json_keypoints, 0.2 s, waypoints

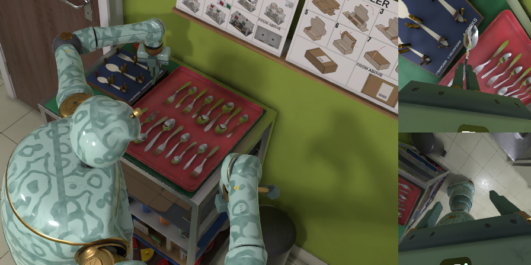R 387 -142 1151, 0 0 -100, 0 -100 0, 110. L 351 620 974, 5 7 -100, 93 -38 2, 8. Base. Camera 74 -727 2225, 22 62 -75, 96 -26 7
{"right": {"points": [387.0, -141.8, 1271.1, 386.7, -76.8, 1151.2, 386.7, -206.8, 1151.1]}, "left": {"points": [345.1, 611.2, 1093.7, 364.2, 614.6, 974.5, 338.6, 625.0, 973.9]}, "base": [0.0, 0.0, 0.000]}

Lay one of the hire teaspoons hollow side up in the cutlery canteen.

{"right": {"points": [386.6, -141.6, 1271.3, 386.5, -76.6, 1151.3, 386.5, -206.6, 1151.3]}, "left": {"points": [303.4, 628.3, 1099.5, 318.2, 634.6, 980.0, 293.3, 634.2, 979.4]}}
